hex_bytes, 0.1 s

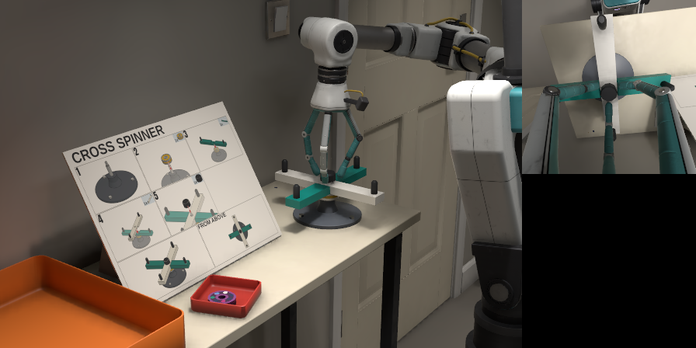R 136 578 1653, -3 100 0, -96 -3 -28, 44, tips 0 -28 199, 25 14 199, -24 14 199. Base. Camera 1476, 0 33 94, 100 1 0

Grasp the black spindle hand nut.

800800800800800800C1680080D8007F47F3800800800800800800800
